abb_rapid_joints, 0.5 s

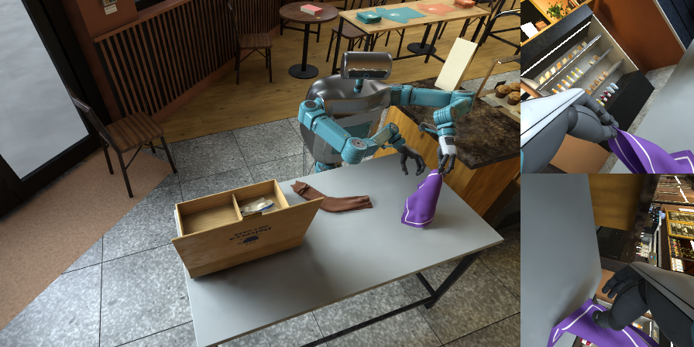R joints 98 -11 -99 106 20 -93 31, 469 143 122, 77 -30 -57, 37 93 0, 36, tips 15 21 124, 21 72 125, 4 72 125. L joints 117 42 -85 107 62 -61 52, 618 103 284, 32 -13 -94, -87 36 -34, 0, tips 13 -40 125, 23 -48 125, 3 -50 125. Torso joints 197. Base. Camera 1232 -857 1162, -68 22 -70, 32 95 -2
T_ROB_R: MoveAbsJ [97.8,-10.7,-99.4,105.8,20.0,-92.9,31.3], vmax, fine, tool0;
T_ROB_R: g_MoveTo 35.6;
T_ROB_R: Set_thumb [15.2,21.4,123.8];
T_ROB_R: Set_index [20.9,71.8,125.0];
T_ROB_R: Set_middle [3.7,72.3,125.0];
T_ROB_L: MoveAbsJ [117.1,41.6,-85.0,106.7,61.8,-60.8,52.4], vmax, fine, tool0;
T_ROB_L: g_MoveTo 0.0;
T_ROB_L: Set_thumb [13.2,-39.6,125.2];
T_ROB_L: Set_index [23.3,-47.5,124.8];
T_ROB_L: Set_middle [3.2,-49.7,125.2];
Set_torso [196.6];
Set_base [0.0,0.0,0.0];

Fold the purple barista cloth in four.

T_ROB_R: MoveAbsJ [93.5,-11.4,-98.2,101.1,14.6,-90.3,25.5], vmax, fine, tool0;
T_ROB_R: g_MoveTo 36.1;
T_ROB_R: Set_thumb [15.4,21.1,123.8];
T_ROB_R: Set_index [20.9,72.0,125.0];
T_ROB_R: Set_middle [3.7,72.5,125.1];
T_ROB_L: MoveAbsJ [117.2,41.6,-84.9,106.8,61.8,-60.9,52.4], vmax, fine, tool0;
T_ROB_L: Set_thumb [17.2,-63.6,115.7];
T_ROB_L: Set_index [19.1,-33.8,117.8];
T_ROB_L: Set_middle [4.2,-43.5,122.2];
Set_base [0.1,-0.2,0.0];
